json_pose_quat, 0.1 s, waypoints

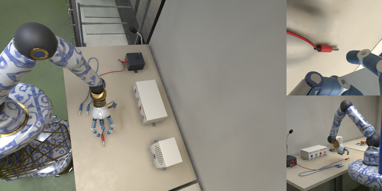R 416 -205 58, -13 -69 -71, -13 -70 70, 40, tips 0 28 104, 24 14 147, -25 14 147. Base. Camera 323 -380 903, 40 29 -87, 86 -44 25
{"arm": {"position": [0.416, -0.205, 0.058], "rotation": [0.376, 0.922, -0.085, -0.037], "gripper": 0.040, "thumb": [0.000, 0.028, 0.104], "index": [0.024, 0.014, 0.147], "middle": [-0.025, 0.014, 0.147]}, "base": [0.000, 0.000, 0.000]}

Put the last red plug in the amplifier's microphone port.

{"arm": {"thumb": [0.000, 0.028, 0.100], "index": [0.025, 0.014, 0.146]}, "base": [0.000, 0.000, -0.001]}
